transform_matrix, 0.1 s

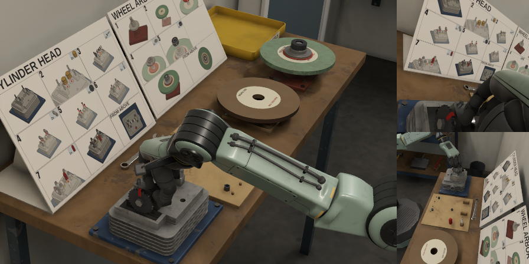R 591 240 114, 7 -2 -100, 93 -36 7, 5, tips 23 39 129, 26 75 131, 8 52 89, -13 48 79. Camera -161 905 918, 58 -60 -55, -69 -72 5
matrix: 0.356 0.932 0.073 0.591 0.935 -0.355 -0.019 0.240 0.008 0.075 -0.997 0.114; gripper: 0.005; thumb: 0.023 0.039 0.129; index: 0.026 0.075 0.131; middle: 0.008 0.052 0.089; ring: -0.013 0.048 0.079

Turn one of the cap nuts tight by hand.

matrix: 0.378 0.924 0.066 0.603 0.926 -0.377 -0.028 0.211 -0.001 0.072 -0.997 0.115; index: 0.024 0.073 0.131
